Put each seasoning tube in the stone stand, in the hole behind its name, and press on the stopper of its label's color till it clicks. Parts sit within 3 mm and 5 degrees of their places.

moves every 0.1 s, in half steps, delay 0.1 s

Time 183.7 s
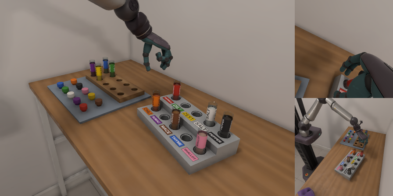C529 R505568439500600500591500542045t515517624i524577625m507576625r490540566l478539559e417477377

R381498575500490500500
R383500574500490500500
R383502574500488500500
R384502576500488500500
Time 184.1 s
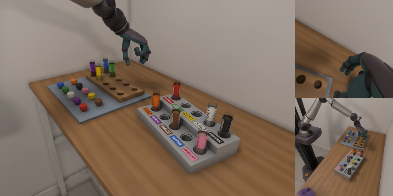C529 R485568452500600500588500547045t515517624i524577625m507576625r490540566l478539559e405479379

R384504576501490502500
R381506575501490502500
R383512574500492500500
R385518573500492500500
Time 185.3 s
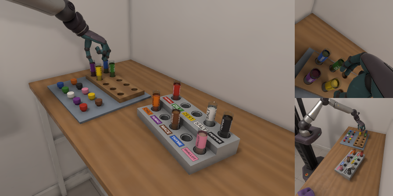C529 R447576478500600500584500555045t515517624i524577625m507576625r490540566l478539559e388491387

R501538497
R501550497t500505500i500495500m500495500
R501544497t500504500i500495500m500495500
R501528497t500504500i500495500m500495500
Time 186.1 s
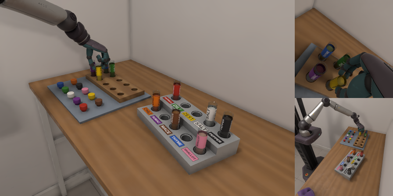C529 R447585478500600500584500555023t515526624i524565625m506564625r490540566l478539559e388495389

R499498498t500500499i499499500m500495500
Rt500505499i499498499m500498499
Rt501514496i499494498m499495497r500501498l501500498
Rt502522494i499491497m499493496r500500497
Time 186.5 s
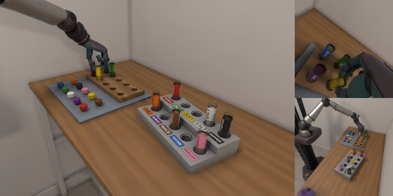C529 R447585478500600500584500555020t515527624i524563625m506562625r490540566l479539559e388495389

Rt502517495i499493498m500493497r500500497l501500497
R501486497i498492498m500493497r500500497
R503466496r500500497l500500498
R515444485t501516495i499491497m499492497r500500497l500500498e502472483
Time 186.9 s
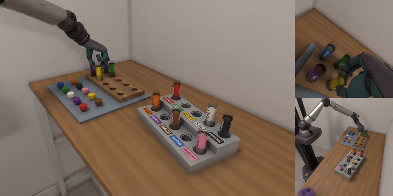C529 R447583478500600500584500555019t515529624i524563625m506562625r490540562l479540556e388495389

R540426464t501517495i499490497r500500497l500501498e513454473
R566422441500502500500l500501498
R587426425500504500500t502518495r500501497l500501498
R598436415500504500500m500491496l500501498
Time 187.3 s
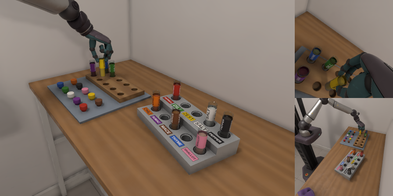C529 R454573472500600500584500554018t515529624i524563625m506562625r490540559l479540553e389488385

R602446411500506500500t502519494i498490497l500501498
R605450407500506500500r500501499
R605456407500506500500
R607458406500508500500t502520494r499501499
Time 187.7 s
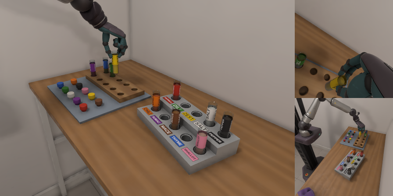C529 R474563456500600500586500551018t515529624i524563625m506562625r490541557l478542551e400476376

R607460406500508500500i498489497r499501499
R609462405500508500500t502521493i498489496
R609464407500508500500i498488496m500490496r500501499
R609466405500508500500
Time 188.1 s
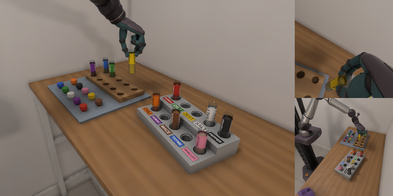C529 R492557440500600500588500547018t515529624i524563625m506562625r490542556l478542551e410469369

R610468404499508498500
R610472404499508498500
R610478404500508500500
R610484404500508500500
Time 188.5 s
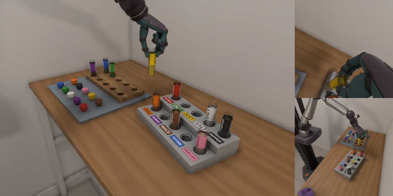C529 R511552424500600499590500543018t515529624i524563625m506562625r490543556l478542551e420467363

R612492403500508500500
R610504404e569508482
R609520405502506499500
R601544412502506499500
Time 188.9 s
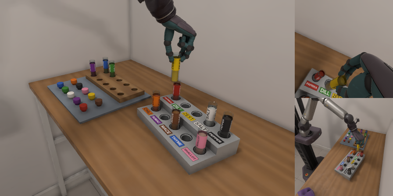C529 R529553409500600499592500540018t515529624i524563625m506562625r490543556l478542551e431467359

R587572421
R566590441500504500500
R541592463
R521572480
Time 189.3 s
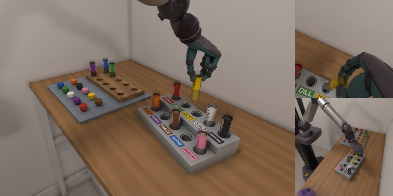C529 R541564399500600500593501538018t515529624i524563625m506562625r490543556l478542551e442471358

R506542490
hold
hold
hold
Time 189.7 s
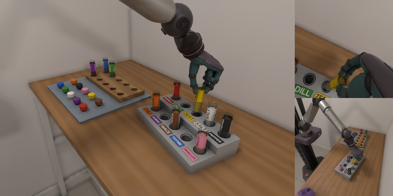C529 R543572397500600500593500537018t515529624i524563625m506562625r490543556l478542551e447474358

hold
hold
hold
R497498499
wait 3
R501506497
R501514497
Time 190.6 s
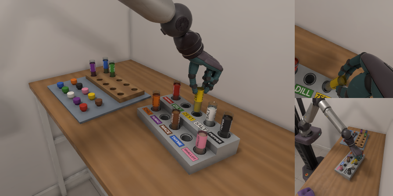C529 R543571397500600500593500537018t515529624i524563625m506562625r490543556l478542551e447474359

R501522497
R499526498
R499530498
R499530498
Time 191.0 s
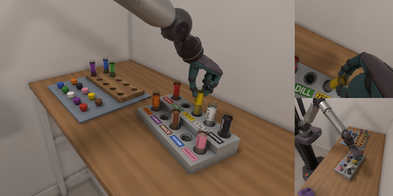C529 R543575397500600500593500537018t515529624i524563625m506562625r490543556l478542551e449476359

R500526496
R500520496
hold
hold
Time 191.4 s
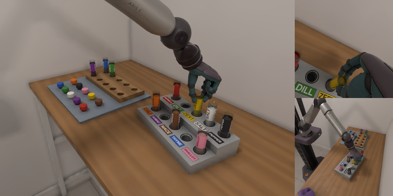C529 R543580397500600500593500537018t515529624i524563625m506562625r490543556l478542551e450477360

hold
R499498498t501516495i499491497m499492496
R499494498t500506499i500497499m500497499
Rt500499500i500501500m500501500
Rt500497500i500503500m500503500
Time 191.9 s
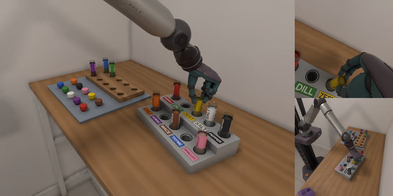C529 R543580397500600500593500537019t514528624i524563625m506562625r490543556l478542551e450477359

Rt500496500i499505500m500505500
Rt501488500i500514500m500515500r500500503l500499504
Rt501491500i500511500m500512500r500499504l500499503
Ri500507500r500498507l501498506
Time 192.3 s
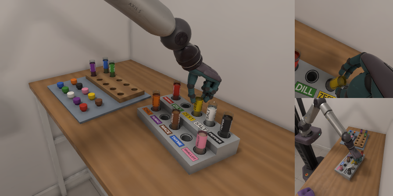C529 R543579397500600500593500537038t515520624i524573626m506572625r490542557l478541553e450477359

Rt500499500r500499504l500499503
R499484498r500501504l500500503
R500458500r500500502l500500502
R486436516r500500502l501499502
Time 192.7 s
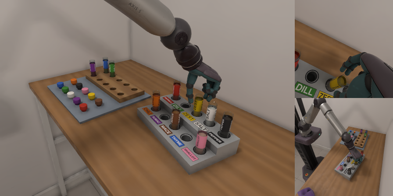C529 R543578397500600500593500537045t515517624i524577625m506577625r490542563l478540557e449476359

R460432544l501500501
R431446572500496500500r500499501l501500501
R413464593r500499501
R408478600500494500500
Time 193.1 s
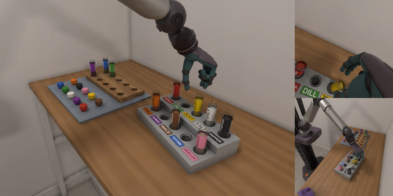C529 R536568405500600500592500538045t515517624i524577625m506577625r490541565l479539559e439473363

R404488602500494500500r500500501
R404494602500492500500
R402496603500492500500
R403498604500492500500
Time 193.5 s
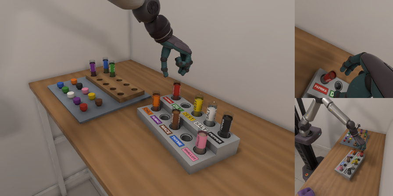C529 R520566423500600500591500542045t515517624i524577625m506577625r490540566l479539559e427473370

R403500604500492500500e434524546
R405502603500492500500e435528545
R404504602500490500500e439530543
R402504603500490500500
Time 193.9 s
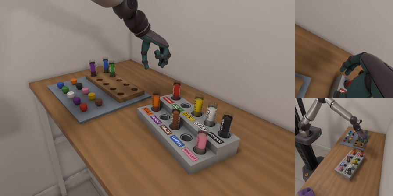C529 R504567441500600500589500546045t515517624i524577625m506577625r490540566l479539559e416477377

R402504603500492500500
R402506603501492502500
R404506602501492502500
R404508602500492500500
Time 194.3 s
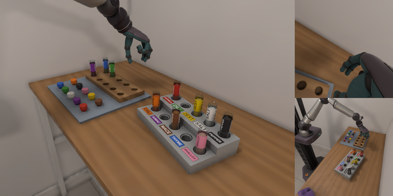C529 R488568459500600499586500550045t515517624i524577625m506577625r490540566l479539559e408483384

R405510603502492499500
R404516602502494499500
R406520601502494499500
R416528589
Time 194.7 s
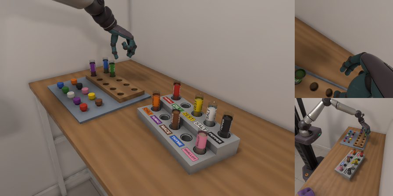C529 R472570477500600500584500554045t515517624i524577625m506577625r490540566l479539559e401493390

R431534572
R454532546
R475520522
R490508507
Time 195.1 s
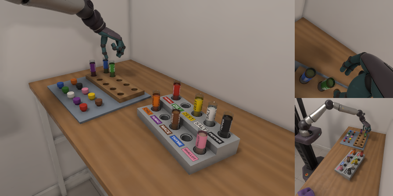C529 R461576489501600500584500555045t515517624i524577625m506577625r490540566l479539559e399502395

R497500499
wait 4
R500496496
hold
hold
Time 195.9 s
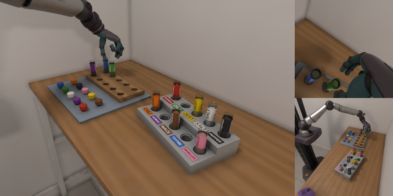C529 R460576489500600500584500555045t515517624i524577625m506577625r490540566l479539559e399502395

hold
R501516497t500505500i500495500m500495500
R503536496
R503548496t500505500i500495500m500495500
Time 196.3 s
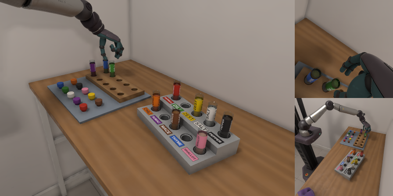C529 R460577489500600500584500555040t515519624i524574625m506574625r490540566l479539559e399502395

R501544497t500504500i500495500m500495500
R501528497t500504500i500495500m500495500
Rt500504500i500495500m500495500
R500504496t500505500i500495500m500495500
